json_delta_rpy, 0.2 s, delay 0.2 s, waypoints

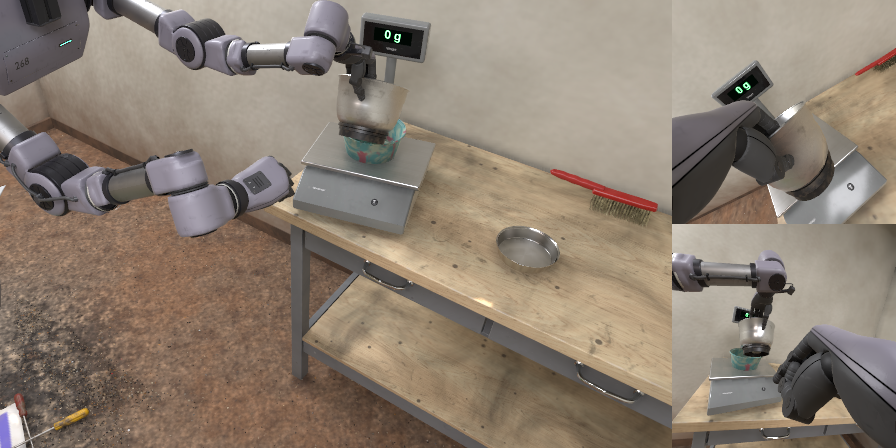R 657 -74 1114, -9 70 -71, 52 64 57, 0, tips 21 44 80, 20 47 124, 5 44 74, -11 40 66, -27 38 60. L 715 258 1164, 10 6 -99, -13 -99 -7, 0, tips 16 -40 122, 21 -56 124, 5 -52 125, -11 -55 122, -33 -72 108. Base. Camera 1064 -836 1733, -26 72 -64, 93 37 5

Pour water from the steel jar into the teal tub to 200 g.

{"right": {"position": {"x": 0.7, "y": 0.7, "z": 0.4}, "thumb": {"thumb_x": 0.0, "thumb_y": 0.1, "thumb_z": -0.1}, "index": {"index_x": 0.0, "index_y": 0.8, "index_z": 0.0}, "middle": {"middle_x": 0.0, "middle_y": 0.0, "middle_z": -0.1}, "ring": {"ring_x": 0.2, "ring_y": 0.0, "ring_z": -0.1}, "little": {"little_x": 0.3, "little_y": -0.7, "little_z": 0.0}}, "left": {"position": {"x": 0.4, "y": 0.2, "z": 3.4}, "rotation": {"roll": 0.9, "pitch": 0.0, "yaw": 0.0}, "thumb": {"thumb_x": 2.9, "thumb_y": -29.0, "thumb_z": -15.1}, "index": {"index_x": -1.0, "index_y": 14.5, "index_z": -6.5}, "middle": {"middle_x": 0.0, "middle_y": 9.4, "middle_z": -6.2}, "ring": {"ring_x": 0.0, "ring_y": 4.7, "ring_z": -1.9}, "little": {"little_x": -7.0, "little_y": 1.9, "little_z": -0.2}}, "base": {"forward": -0.1, "left": -0.2, "turn_left": 0.0}}
